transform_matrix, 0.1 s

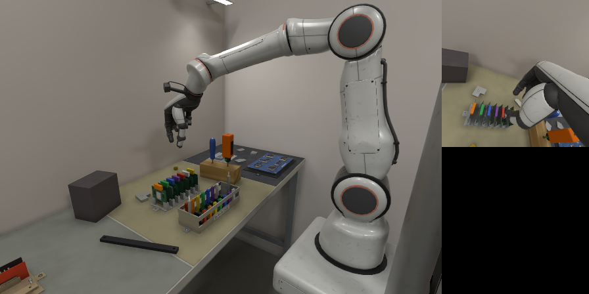R 670 92 250, 6 6 -100, 98 -20 4, 27, tips 21 33 176, 21 100 178, 9 62 105, -14 57 94, -31 56 85. Base. Camera -31 611 494, 64 -71 -30, -74 -67 -1
matrix: 0.192 0.980 0.058 0.670 0.979 -0.196 0.063 0.092 0.073 0.045 -0.996 0.250; gripper: 0.027; thumb: 0.021 0.033 0.176; index: 0.021 0.100 0.178; middle: 0.009 0.062 0.105; ring: -0.014 0.057 0.094; little: -0.031 0.056 0.085
base: 0.000 0.000 0.000

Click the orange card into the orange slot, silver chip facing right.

matrix: 0.021 0.999 0.026 0.674 0.999 -0.022 0.038 0.147 0.039 0.025 -0.999 0.219; thumb: 0.021 0.032 0.176; middle: 0.009 0.062 0.106; ring: -0.014 0.057 0.095; little: -0.030 0.056 0.085
